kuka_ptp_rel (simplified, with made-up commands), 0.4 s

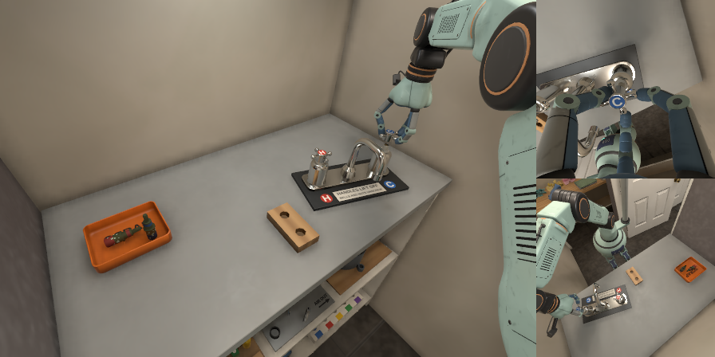R joints 47 31 63 8 78 105, 409 -419 140, 0 0 -100, -89 -45 0, 39, tips 0 -31 147, 22 13 145, -22 13 146. Torso joints 166. Base. Camera 122 237 490, 60 -48 -64, -59 -80 5

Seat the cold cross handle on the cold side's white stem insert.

PTP_REL {A1 0.02, A2 0.44, A3 -0.30, A4 0.04, A5 0.20, A6 -0.02}
GRIP(23.5)
SET_thumb({thumb_x 0.0, thumb_y 1.0, thumb_z -0.3})
SET_index({index_x 2.7, index_y -1.4, index_z 1.0})
SET_middle({middle_x -2.3, middle_y -0.8, middle_z 0.9})
